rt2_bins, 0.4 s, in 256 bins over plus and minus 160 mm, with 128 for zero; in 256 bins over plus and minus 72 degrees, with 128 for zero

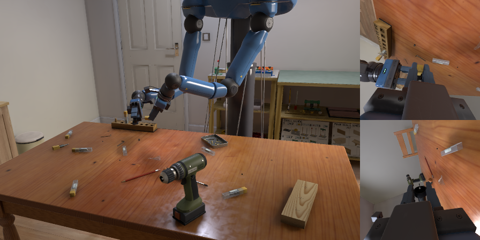R 635 -165 894, 72 64 -25, -25 -10 -96, 30. L 585 -93 908, 11 -56 -82, 80 55 -26, 16. Base. Camera 1563 930 1367, -72 -62 -32, -64 76 -3

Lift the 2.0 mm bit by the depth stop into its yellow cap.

0 122 130 135 120 122 122 199 128 128 128 128 128 128 255 128 128 128
